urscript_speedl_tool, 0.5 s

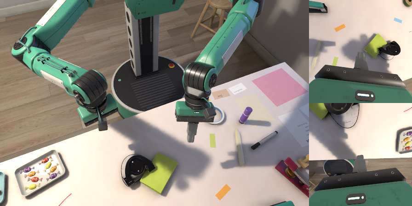R -170 682 393, 0 100 1, -85 0 -53, 0. L 121 661 335, -5 89 -46, -100 -6 -1, 0. Camera 808, 1 81 58, 100 -1 0

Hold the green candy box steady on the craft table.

speedl(in_tool([0.200, -0.047, 0.029, 0.00, 0.00, -0.09]), a=5) # right
rq_move(254) # right
speedl(in_tool([0.003, 0.064, 0.137, -0.02, 0.27, 0.20]), a=5) # left
rq_move(255) # left
